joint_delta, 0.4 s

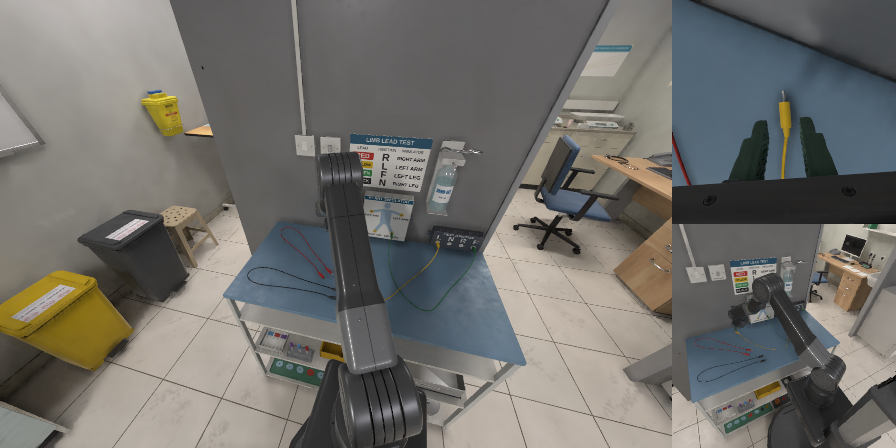R joints -29 60 66 2 29 -5, 704 284 58, 35 22 -91, 52 -85 0, 27. Torso joints 501. Base. Camera -84 29 737, 76 24 -60, 31 -95 0

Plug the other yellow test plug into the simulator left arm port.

R499502497501499500500
